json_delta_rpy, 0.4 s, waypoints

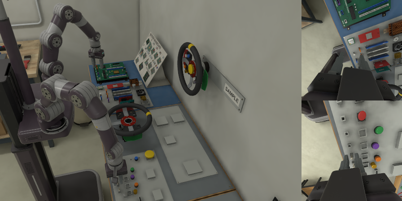R 313 -447 902, 1 0 -100, 100 -1 1, 20. L 333 392 1063, 1 0 -100, 87 -50 1, 46. Base. Camera 247 -1178 1951, 23 76 -61, 96 -28 2

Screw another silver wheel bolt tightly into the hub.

{"right": {"position": {"x": 0.0, "y": -0.1, "z": 0.0}, "rotation": {"roll": -0.1, "pitch": 0.4, "yaw": 0.0}, "grip": 0.00}, "left": {"position": {"x": -0.1, "y": -0.4, "z": 0.2}, "rotation": {"roll": 0.0, "pitch": 0.1, "yaw": 0.1}}, "base": {"forward": 0.2, "left": -0.2, "turn_left": 0.0}}
